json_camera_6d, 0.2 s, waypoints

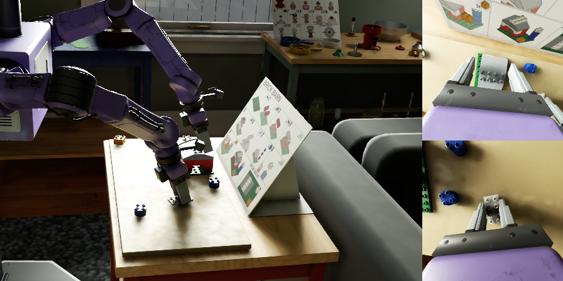R -81 151 1609, 23 81 54, 49 39 -78, 31. L -21 6 1788, 26 84 47, 24 41 -88, 75. Base. Camera 837, 7 -91 -41
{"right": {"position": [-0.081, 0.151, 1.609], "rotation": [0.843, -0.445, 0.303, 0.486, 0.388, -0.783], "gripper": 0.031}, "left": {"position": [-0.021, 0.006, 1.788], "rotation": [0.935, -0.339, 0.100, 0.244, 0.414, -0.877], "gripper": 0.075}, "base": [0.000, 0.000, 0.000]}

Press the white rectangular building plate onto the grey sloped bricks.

{"right": {"position": [-0.075, 0.113, 1.620], "rotation": [0.762, -0.500, 0.413, 0.616, 0.361, -0.700], "gripper": 0.018}, "left": {"position": [-0.033, -0.026, 1.822], "rotation": [0.952, -0.305, 0.027, 0.159, 0.416, -0.895], "gripper": 0.075}, "base": [0.000, 0.000, 0.000]}
